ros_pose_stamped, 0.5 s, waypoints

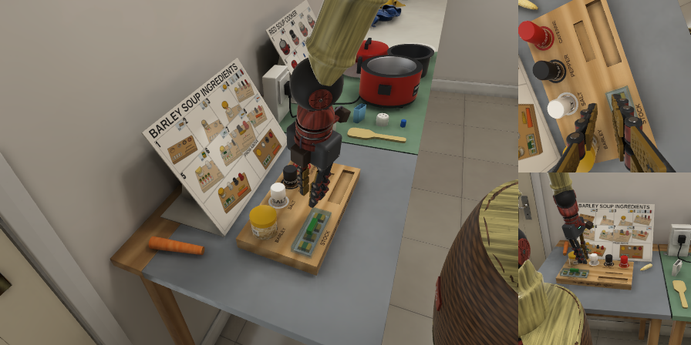R 470 -107 114, 7 -18 -98, -90 41 -14, 22. Camera 343 437 618, 32 -72 -62, -94 -34 -9
pose: {position: {x: 0.4700, y: -0.1072, z: 0.1142}, orientation: {x: 0.533, y: -0.840, z: 0.097, w: 0.018}}
gripper: {position: 0.0219}

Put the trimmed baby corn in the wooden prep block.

pose: {position: {x: 0.5008, y: -0.2064, z: 0.1301}, orientation: {x: 0.215, y: -0.948, z: 0.214, w: -0.095}}
gripper: {position: 0.0390}
